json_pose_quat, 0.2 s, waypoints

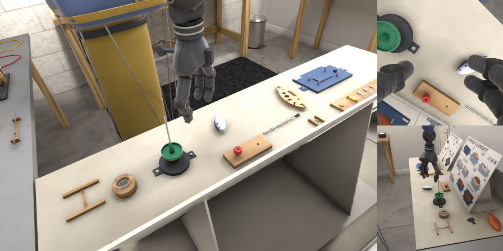R 616 17 137, -3 1 -100, -58 81 3, 70, tips 0 -47 176, 15 45 178, -15 45 178. Base. Camera 1037 -197 484, -68 30 -66, 48 87 -10
{"arm": {"position": [0.616, 0.017, 0.137], "rotation": [0.012, 0.307, -0.952, -0.010], "gripper": 0.070, "thumb": [0.000, -0.047, 0.176], "index": [0.015, 0.045, 0.178], "middle": [-0.015, 0.045, 0.178]}, "base": [0.000, 0.000, 0.000]}

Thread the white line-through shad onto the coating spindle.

{"arm": {"position": [0.613, 0.036, 0.133], "rotation": [0.012, 0.499, -0.867, -0.004], "index": [0.015, 0.046, 0.178]}, "base": [0.000, 0.000, 0.001]}
